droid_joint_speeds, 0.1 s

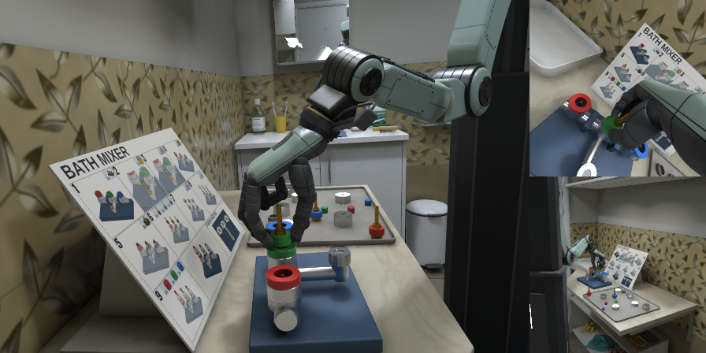R joints 13 20 84 -21 -74 36, 679 -190 118, 0 1 -100, 66 -75 -1, 23, tips 18 35 148, 30 78 149, 7 77 148, -14 51 67. Torso joints 753. Base. Camera 1104 140 337, -75 -62 -23, -63 78 -7

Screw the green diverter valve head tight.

[-0.22, 0.30, -0.47, -0.63, -0.56, 1.42, 0.93, 0.000, 0.000, 0.000, 0.000, 0.000, 0.000, 0.000, 0.000, 0.000, 0.000, 0.000, 0.000, 0.000, 0.000, 0.000, 0.00]
